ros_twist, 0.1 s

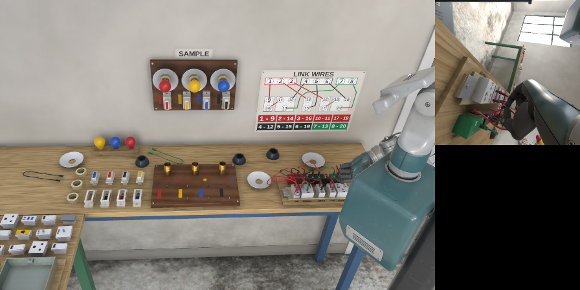R 337 -270 937, 76 34 -56, -41 91 0, 0, tips 17 38 107, 19 52 109, 7 45 62, -10 44 55, -22 42 50. Base. Camera -173 772 1916, 59 -51 -63, -63 -77 3

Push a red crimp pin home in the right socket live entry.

twist: {linear: {x: -0.010, y: -0.001, z: 0.000}, angular: {x: 0.14, y: -0.33, z: 0.00}}
gripper: {position: 0.000}
thumb: {thumb_x: 0.000, thumb_y: 0.000, thumb_z: 0.000}
index: {index_x: 0.000, index_y: 0.000, index_z: 0.000}
middle: {middle_x: 0.000, middle_y: 0.000, middle_z: 0.000}
ring: {ring_x: 0.000, ring_y: 0.000, ring_z: 0.000}
little: {little_x: 0.000, little_y: 0.000, little_z: 0.000}
cmd_vel: {linear: {x: 0.000, y: 0.000}, angular: {z: 0.00}}
